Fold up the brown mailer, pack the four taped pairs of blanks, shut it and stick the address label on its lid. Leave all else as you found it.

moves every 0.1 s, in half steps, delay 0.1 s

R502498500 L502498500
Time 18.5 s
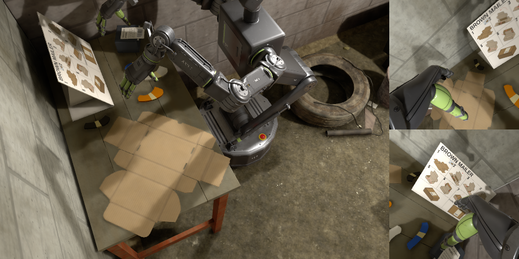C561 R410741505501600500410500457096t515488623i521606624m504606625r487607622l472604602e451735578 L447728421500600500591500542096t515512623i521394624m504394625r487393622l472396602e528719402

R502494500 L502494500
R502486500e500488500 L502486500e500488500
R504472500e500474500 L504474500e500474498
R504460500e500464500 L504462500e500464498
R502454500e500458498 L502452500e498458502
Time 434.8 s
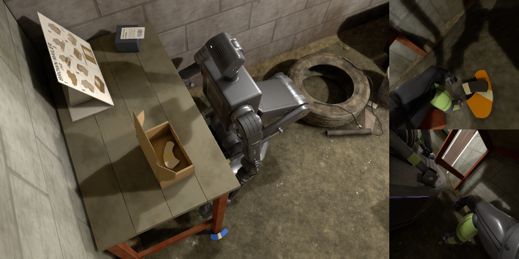C561 R461940523497593463492462408070t515504624i524589625m506589626r490540566l479539559e522865576 L504990375500600500596500528047t515484624i524422625m506423625r490460566l479461560e563885411

L494526496
L498516500
L500508500
hold
hold
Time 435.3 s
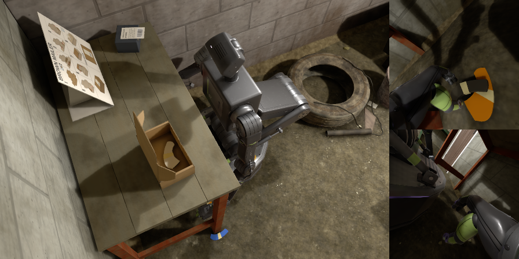C561 R461940523497593463492462408070t515504624i524589625m506589626r490540566l479539559e522865576 L504994374500600500596500528047t515484624i524422625m506423625r490460566l479461560e556885410

hold
L500502500
L500504500
L500506502
L500508500
L498508498
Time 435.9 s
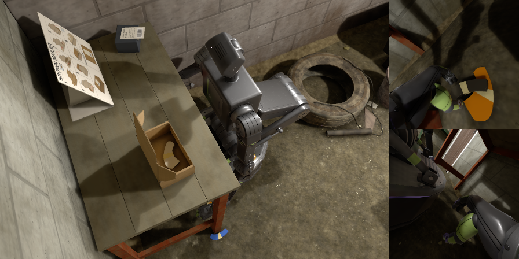C561 R461940523497593463492462408070t515504624i524589625m506589626r490540566l479539559e522865576 L504995374500600500596500528047t515484624i524422625m506423625r490460566l479461560e554885410

L500506500
L500504502
Lt500501500
hold
hold
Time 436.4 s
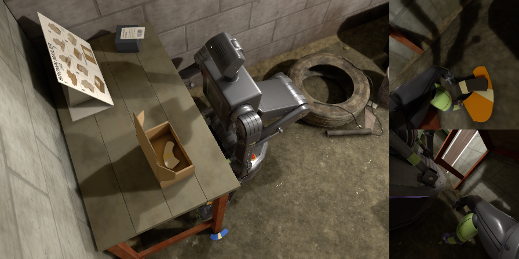C561 R461940523497593463492462408070t515504624i524589625m506589626r490540566l479539559e522865576 L504997374500600500596500528047t514484624i523422625m506423625r490460566l479461560e552885409

hold
L500498502t501496500i500505500m500504500
Lt501495500
Lm500504500
Lt500496500i500504500m500504500
Lt500496500i500504500m500504500
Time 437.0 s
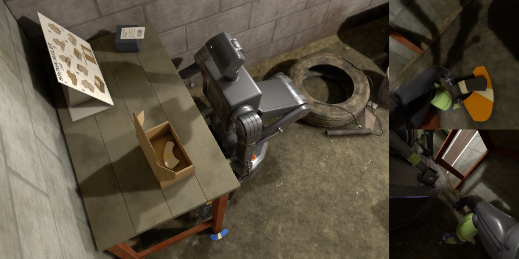C561 R461940523497593463492462408070t515504624i524589625m506589626r490540566l479539559e522865576 L504996374500600500596500528037t515479624i523428625m506427625r490460566l479461560e553885410

Li500504500m500504500
Lt500496500i500504500m500504500
Lt500501500i500499500m500504500
Lt500497500i500501500m500501500
Lt501492498i500503499m500502499r500500499l500500499
Lt501486497i500506499m500504498r500500497l501500497
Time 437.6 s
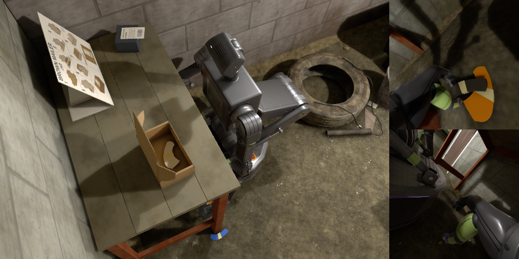C561 R461940523497593463492462408070t515504624i524589625m506589626r490540566l479539559e522865576 L504996374500600500596500528033t515478625i524430625m506431625r490460566l479461560e552885409

Lm500505498
Lt501488497i499507498m500506498r500500497l501499497
Lr500500497l501500497
Ll500500498
Li499506499r500500497l500500498
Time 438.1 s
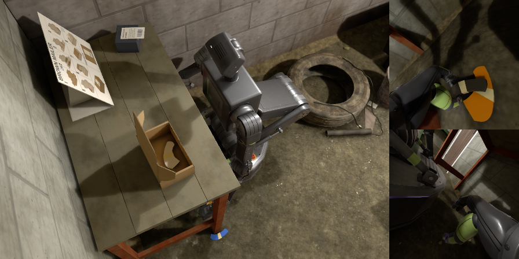C561 R461940523497593463492463408070t515504624i524589625m506589626r490540566l479539559e522865576 L504996374500600500596500528030t515476624i524431625m507431625r490460561l479461555e552885409

hold
Lr500499497l500499498
L500494498
L500484498
L502478498t501488498r499499498l500499498
L502472500
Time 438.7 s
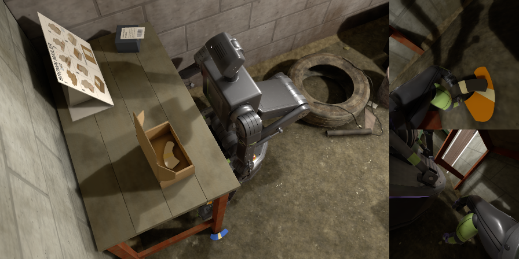C561 R461940523497593463492462408070t515504624i524589625m506589626r490540566l479539559e522865576 L504994374500600500596500528030t515476624i524431625m507431625r490459558l479460552e558885410

L504464502
L506462506r500498499l500499500
L504474504e538492498
hold
hold
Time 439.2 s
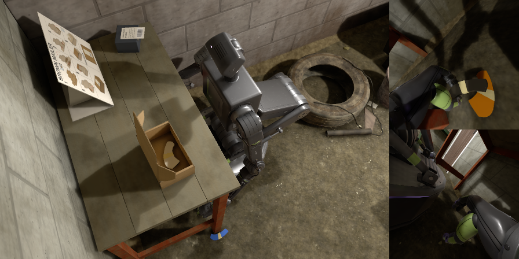C561 R461940523497593463492462408070t515504624i524589625m506589626r490540566l479539559e521865576 L505986375500600500596500528030t515476624i524431625m507431625r490457556l478458551e569884410

L500500500
L502494504502502500500
L514472520508514498500
L526450536516526494500
L536444538518532494500
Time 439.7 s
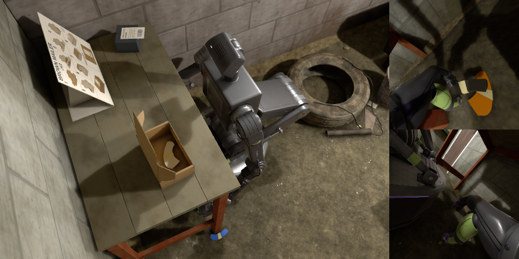C561 R461940523497593463492463408070t515504624i524589625m506589626r490540566l479539559e521865576 L507982378501600504598498521030t515476624i524431625m507431625r490457556l478458551e576882410

L542450534518534494500
L548460528514530496500
L550468520508524498500
L560476513498514504500
L568480505488506508500
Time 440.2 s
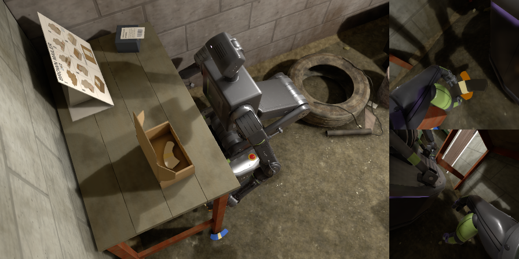C561 R461940523497593463492463408070t515504624i524589625m506589626r490540566l479539559e521865576 L519971386507599513600493494030t515476624i524431625m507431625r490457556l478458551e591874406

L576484493482504510500e564466531
L574488485482502510500
L548496488490500506500
L516500496
L502500498
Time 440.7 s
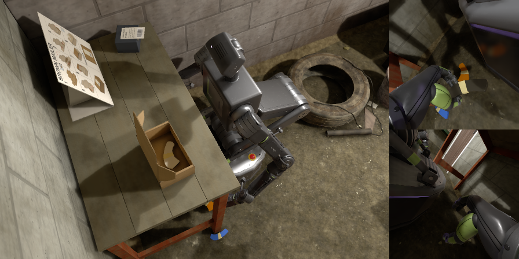C561 R461940523497593463492462408070t515504624i524589625m506589626r490540566l479539559e521865576 L536968384500600500600500493030t515476624i524431625m507431625r490457556l478458551e602868411

hold
B499500500
B492502500
B479506501
B464509501
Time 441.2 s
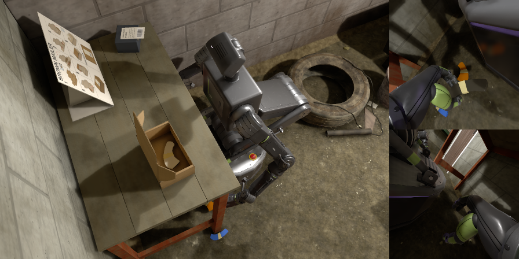C561 R465941524497593463492463408070t515504624i524589625m506589626r490540566l479539559e525865577 L540968384501600500600499493030t515476624i524431625m507431625r490457556l478458551e606868412

B453511501
B447513501
B446513502
B451512502
B460510501
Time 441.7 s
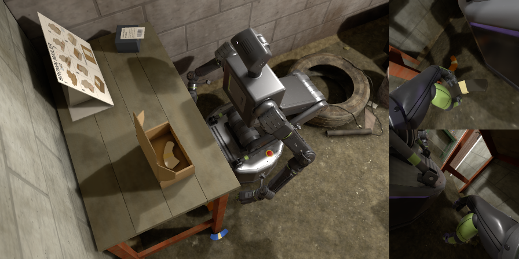C561 R493940530497593463493462408070t515504624i524589625m506589626r490540566l479539559e552865582 L568968390500600500600500493030t515476624i524431625m507431625r490457556l478458551e634868418

B473507501
B487503501
hold
L498498500
hold
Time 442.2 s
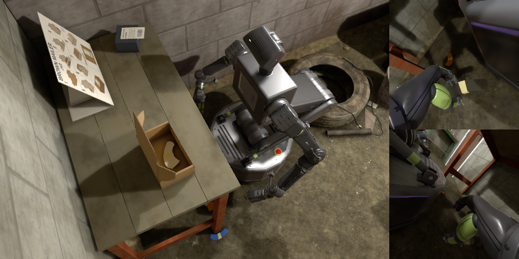C561 R500941531497593463493463408070t515504624i524589625m506589626r490540566l479539559e559865584 L575968392500600500600500493030t515476624i524431625m507431625r490457556l478458551e642868420

hold
hold
hold
hold
R500496500 L500496500
R500488500e502488500 L500488500e500488500
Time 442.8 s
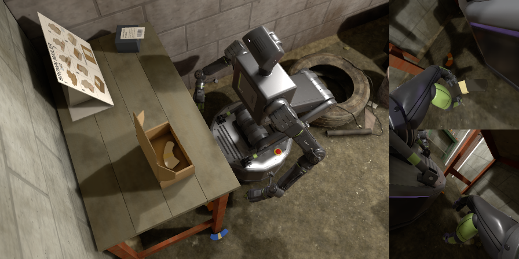C561 R500940531497593463493463408070t515504624i524589625m506589626r490540566l479539559e560865584 L575968392500600500600500493030t515476624i524431625m507431625r490457556l478458551e642868420

R498478500e500478500 L500478500e500478500
R498470500e500470498 L500470500e498470502
R500464500e500462500 L500462500e500464502
R500454500e502456502 L500454500e502456500
R500448498e504454504 L500448500e506452498
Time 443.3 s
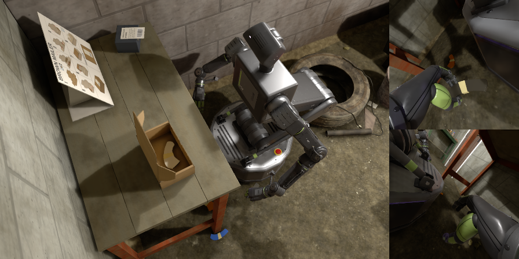C561 R500932531497593463493463408070t515504624i524589625m506589626r490540566l479539559e560856584 L576960392500600500600500493030t515476624i524431625m507431625r490457556l478458551e642859420

R500450498e504454504 L500450500e506454498
R500456500e502458502 L498456500e502458500
R500460500e502460500 L498460500e500460500
R500460500e502460500 L500458500e500460500
R500460500e500460498 L500460500e500460502
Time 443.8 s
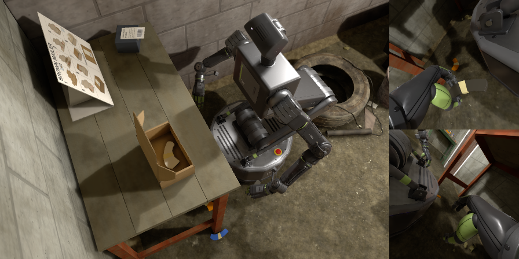C561 R500920531497593463493463408070t515504624i524589625m506589626r490540566l479539559e560844585 L575947392500600500600500493030t515476624i524431625m507431625r490457556l478458551e643847419

R498458500e500460500 L500460500e500458502
R498460498e500460500 L498460500e500460500
R500458498e502458500 L500458500e502458500
R500460500e502458500 L500458500e500458502
R500458500e502458500 L500458500e500458502
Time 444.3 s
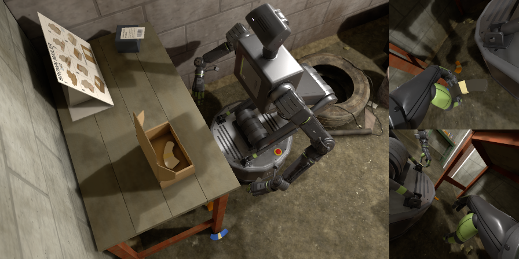C561 R500908531497593463493463408070t515504624i524589625m506589626r490540566l479539559e560833585 L576936392500600500600500493030t515476624i524431625m507431625r490457556l478458551e643836419

R500456500e502458500 L498456500e502458500
R500458500e502460500 L498458500e500458500
R498460500e500460500 L500460500e500460500
R498462498e500460500 L500462500e500460502
R500462498e500460500 L500460500e500460502
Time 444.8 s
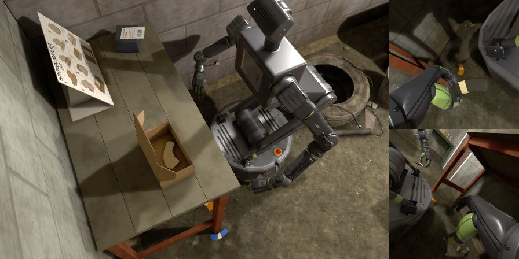C561 R500897531497593463493463408070t515504624i524589625m506589626r490540566l479539559e560822585 L576925392500600500600500493030t515476624i524431625m507431625r490457556l478458551e643824419

R500458500e502458500 L498458500e502458500
R498458500e502460500 L498458500e500460500
R498460500e502460500 L500460500e500460502
R500460500e502460500 L500460500e500460502
R500458500e502458500 L500458498e502458500
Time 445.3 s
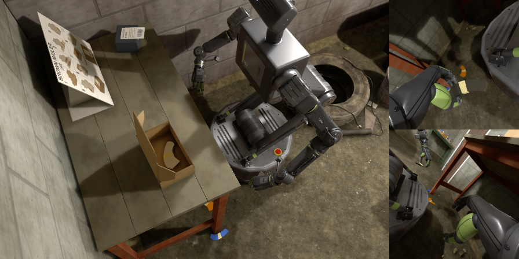C561 R500886531497593463493463408070t515504624i524589625m506589626r490540566l479539559e560811585 L576914392500600500600500493030t515476624i524431625m507431625r490457556l478458551e643813420

R500460498e502460500 L500460498e500458500
R500464498e500462498 L500464500e498462502
R498472500e498466494 L498472500e492468504
R498482500e498476496 L498482500e494478502
L498492500
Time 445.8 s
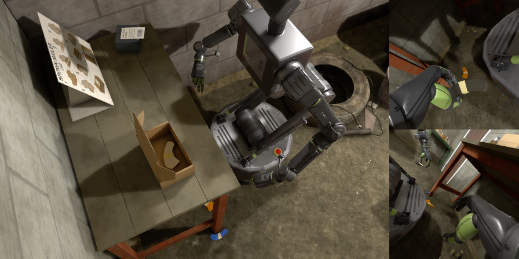C561 R500877531497593463493463408070t515504624i524589625m506589626r490540566l479539559e559801584 L576905392500600500600500493030t515476624i524431625m507431625r490457556l478458551e642804420

R500496500
hold
hold
hold
L506460468512498500500
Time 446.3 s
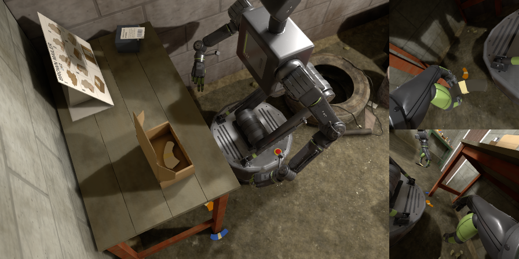C561 R500877531497593463493463408070t515504624i524589625m506589626r490540566l479539559e560801584 L575904392500600500600500493030t515476624i524431625m507431625r490457556l478458551e642804420

L515424436524496500500
L515410426528496500500
L511412432528494500500
L505414434528494498500
L503416436528496498500
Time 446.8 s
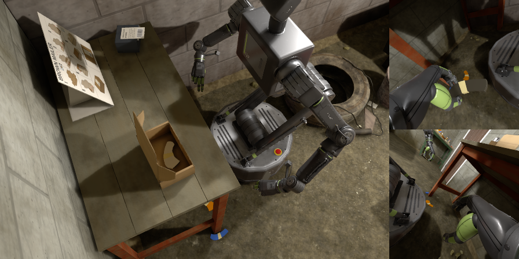C561 R500876531497593463493463408070t515504624i524589625m506589626r490540566l479539559e560801584 L578884377499598521600501497030t515476624i524431625m507431625r490457556l478458551e646794403

L499416438528496500500
L496416442528494500500
L494418446526494500500
L490420448526496500500
L486420452528496500500
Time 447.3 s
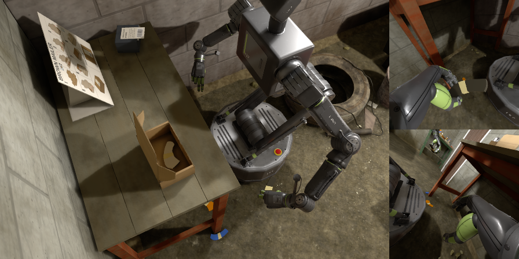C561 R500876531497593463493463408070t515504624i524589625m506589626r490540566l479539559e560801584 L578861362498589545600502502030t515476624i524431625m507431625r490457556l478458551e643786389

R498500500 L484422454528496498500e474472450
L482422456528496498500e472470452
L480424460528494500500e468476456
L476424462528494500500
L474424464526496500500
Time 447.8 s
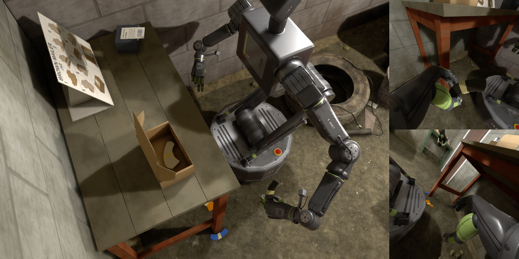C561 R500876531497593463493463408070t515504624i524589625m506589626r490540566l479539559e560801584 L573839351495574567600501507030t515476624i524431625m507431625r490457556l478458551e634780376

L472426468526496498500
L472426470528496498500
L470426472528496500500
L468428474526494500500
L466430478526494500500
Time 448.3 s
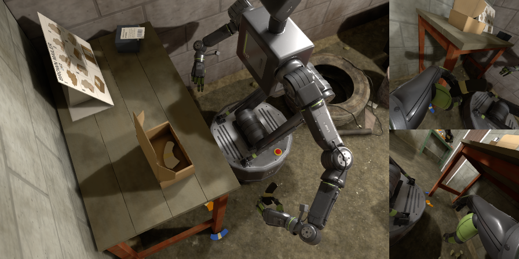C561 R500877531497593463493463407070t515504624i524589625m506589626r490540566l479539559e560801584 L566818343492554584599499510030t515476624i524431625m507431625r490457556l478458551e624776368

L462428480524496500500
L458422482508498498500e480474480
L454418486492500498500e500458484
L446412492484500498500
L438408493480500498500
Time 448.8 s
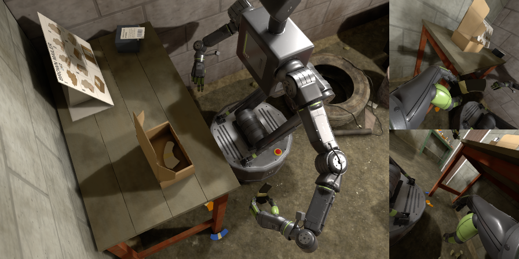C561 R500877531497593463493463407070t515504624i524589625m506589626r490540566l479539559e560801584 L556797338491548587599497512030t515476624i524431625m507431625r490457556l478458551e619769362

L432406495480500498500
L428410497482498498500
L426416501482498498500
L426420505480500498500
L426430509480500498500
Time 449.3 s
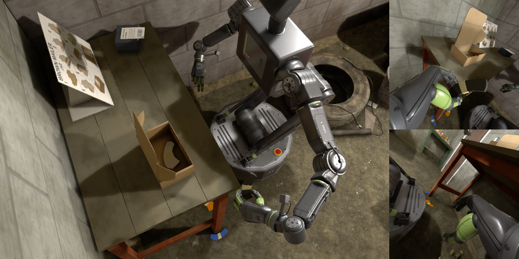C561 R500876531497593463493463407070t515504624i524589625m506589626r490540566l479539559e560801584 L537774338492563577599496513030t515476624i524431625m507431625r490457556l478458551e609762357

L428442513482500498500
L434460517480500498500
L440474523478498498500
L444486536474494498500
L446494550470492496500
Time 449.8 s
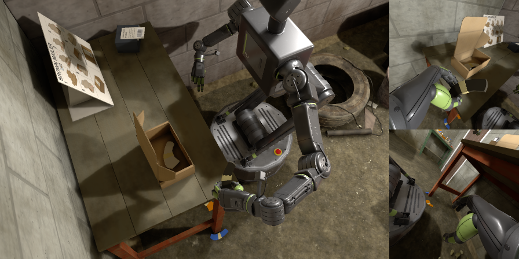C561 R500877531497593463493463407070t515504624i524589625m506589626r490540566l479539559e560801584 L520763342494577563599496515030t515476624i524431625m507431625r490457556l478458551e598761355

L445500564470490494500
L441500576470490494500
L437502583468490494500
L437502587468490494500
L437504589468490494500
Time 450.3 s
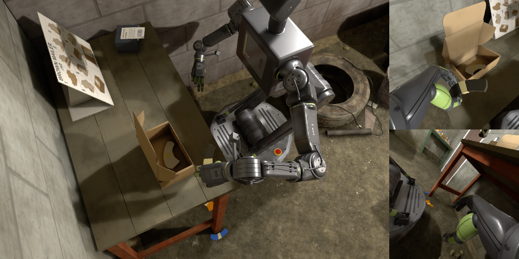C561 R500877531497593463493463407070t515504624i524589625m506589626r490540566l479539559e560801584 L504764360494593537597496525030t515476624i524431625m507431625r490457556l478458551e591761355

L437508585470490494500
L437510575470492494500
L439512563470492494500
L442514546472492494500
L442518526476492496500
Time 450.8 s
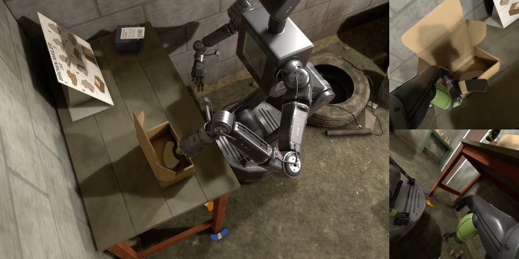C561 R500877531497593463493463408070t515504624i524589625m506589626r490540566l479539559e560801584 L488767380498600509594498534030t515476624i524431625m507431625r490457556l478458551e568761359

L432530503486496498500
L428538489
L452528488
hold
hold
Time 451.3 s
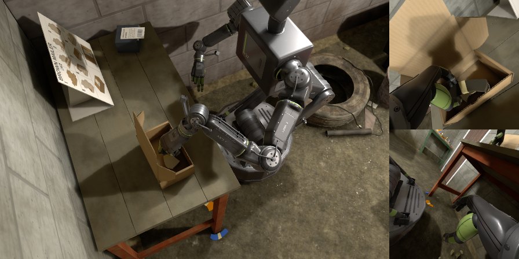C561 R500877531497593463493463408070t515504624i524589625m506589626r490540566l479539559e560801584 L472775380500600500593500536030t515476624i524431625m507431625r490457556l478458551e558763364

hold
hold
L490514500492486496500e482494508
L482528502486474494500e472496514
L484540504488480496500
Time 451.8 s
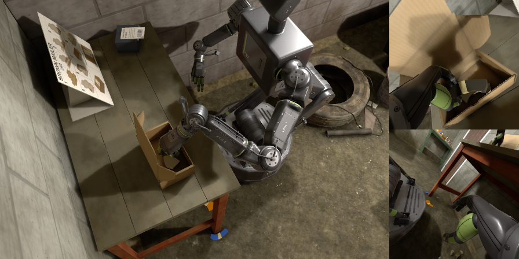C561 R500877531497593463493463408070t515504624i524589625m506589626r490540566l479539559e560801584 L471777380502600496590500543030t515476624i524431625m507431625r490457556l478458551e555762365

L492550500494490498500
L494558496498496498500
L494556494
L496540498
L500522498t501490498i500505499m499504499
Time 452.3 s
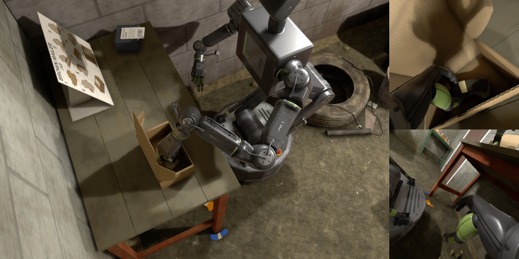C561 R500877531497593463493463408070t515504624i524589625m506589626r490540566l479539559e560801584 L469791379505600492587500550030t515476624i524431625m507431625r490457556l478458551e555768367

Lt500497500i500502500m500501500
Lt500501500i500499500m500499500
L500498500t500503500i500497500m500497500
Lt500505500i500495500m500495500
Lt500507500i500492500m500492500r500502504l501502503
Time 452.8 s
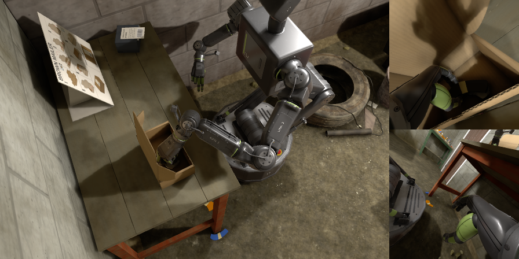C561 R500877531497593463493463408070t515504624i524589625m506589626r490540566l479539559e560801584 L469792379504600493587500549035t515479624i524429625m506429625r490457556l478458551e555769367

Lt500505500i500494500m500494500l500501503
Lr500502507l500501504
Lr500500504l500501502
Lr500500504l501502504
Lr500500502
